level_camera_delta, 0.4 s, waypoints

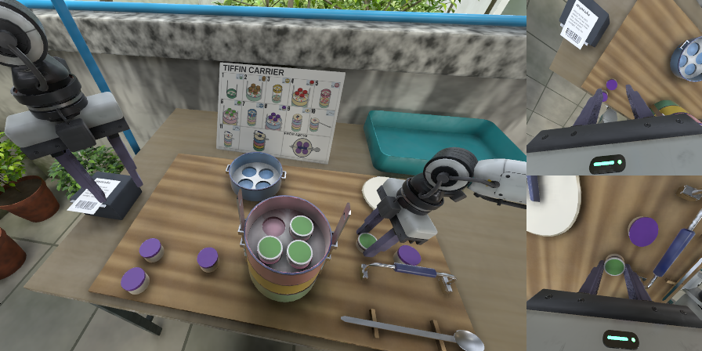R 256 511 263, -21 98 0, -1 0 -100, 47. L -279 324 281, 0 100 0, 81 0 58, 55. Base. Camera 547, 0 72 69, 100 0 0

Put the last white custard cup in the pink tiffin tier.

R471400509500520500495 L500500500500500500499 B500500500
